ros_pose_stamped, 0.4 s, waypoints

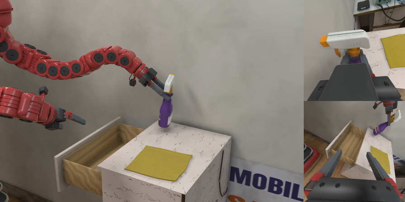R 674 -16 1036, -6 82 -57, 91 28 30, 80. L 842 410 1037, 75 20 -63, 12 -98 -16, 28. Camera 1496 -916 1590, -45 81 -36, 87 49 1
right_pose: {position: {x: 0.6743, y: -0.0155, z: 1.0357}, orientation: {x: -0.471, y: -0.751, z: -0.372, w: 0.275}}
right_gripper: {position: 0.0800}
left_pose: {position: {x: 0.8418, y: 0.4100, z: 1.0368}, orientation: {x: -0.901, y: -0.021, z: -0.421, w: 0.099}}
left_gripper: {position: 0.0281}

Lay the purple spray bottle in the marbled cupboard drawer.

right_pose: {position: {x: 0.6739, y: -0.0157, z: 1.0361}, orientation: {x: -0.471, y: -0.751, z: -0.372, w: 0.275}}
left_pose: {position: {x: 0.8172, y: 0.3886, z: 1.0380}, orientation: {x: -0.919, y: 0.093, z: -0.321, w: 0.210}}
left_gripper: {position: 0.0102}
